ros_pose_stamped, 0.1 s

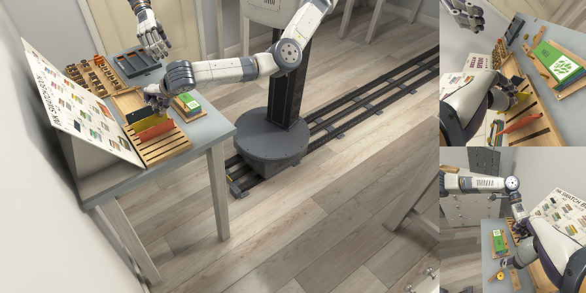R 551 -85 986, -17 42 -89, 72 67 17, 74, tips 15 2 124, 21 91 125, 4 91 125, -12 92 122, -27 93 108. L 700 29 862, 28 -16 -95, 22 97 -10, 0, tips 15 -40 124, 24 -53 125, 6 -53 125, -10 -40 65, -22 -39 58. Base. Camera 1072 717 1467, -46 -51 -72, -69 72 -6
right_pose: {position: {x: 0.5506, y: -0.0849, z: 0.9863}, orientation: {x: -0.371, y: -0.899, z: -0.164, w: 0.165}}
right_gripper: {position: 0.0739}
right_thumb: {thumb_x: 0.0153, thumb_y: 0.0020, thumb_z: 0.1243}
right_index: {index_x: 0.0206, index_y: 0.0907, index_z: 0.1253}
right_middle: {middle_x: 0.0038, middle_y: 0.0910, middle_z: 0.1250}
right_ring: {ring_x: -0.0123, ring_y: 0.0918, ring_z: 0.1219}
right_little: {little_x: -0.0274, little_y: 0.0930, little_z: 0.1078}
left_pose: {position: {x: 0.6998, y: 0.0291, z: 0.8622}, orientation: {x: 0.100, y: 0.981, z: -0.068, w: 0.149}}
left_gripper: {position: 0.0000}
left_thumb: {thumb_x: 0.0150, thumb_y: -0.0405, thumb_z: 0.1243}
left_index: {index_x: 0.0236, index_y: -0.0526, index_z: 0.1252}
left_middle: {middle_x: 0.0064, middle_y: -0.0534, middle_z: 0.1253}
left_ring: {ring_x: -0.0097, ring_y: -0.0401, ring_z: 0.0650}
left_little: {little_x: -0.0215, little_y: -0.0393, little_z: 0.0583}
base: {forward: 0.0000, left: 0.0000, turn_left: 0.000}

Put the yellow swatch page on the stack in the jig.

right_thumb: {thumb_x: 0.0154, thumb_y: 0.0019, thumb_z: 0.1243}
right_index: {index_x: 0.0206, index_y: 0.0909, index_z: 0.1252}
right_middle: {middle_x: 0.0038, middle_y: 0.0909, middle_z: 0.1250}
right_ring: {ring_x: -0.0123, ring_y: 0.0922, ring_z: 0.1220}
right_little: {little_x: -0.0274, little_y: 0.0931, little_z: 0.1079}
left_thumb: {thumb_x: 0.0169, thumb_y: -0.0556, thumb_z: 0.1187}
left_index: {index_x: 0.0218, index_y: -0.0464, index_z: 0.1225}
left_middle: {middle_x: 0.0052, middle_y: -0.0465, middle_z: 0.1219}
left_ring: {ring_x: -0.0097, ring_y: -0.0401, ring_z: 0.0620}
left_little: {little_x: -0.0204, little_y: -0.0398, little_z: 0.0555}
base: {forward: 0.0001, left: 0.0000, turn_left: 0.000}
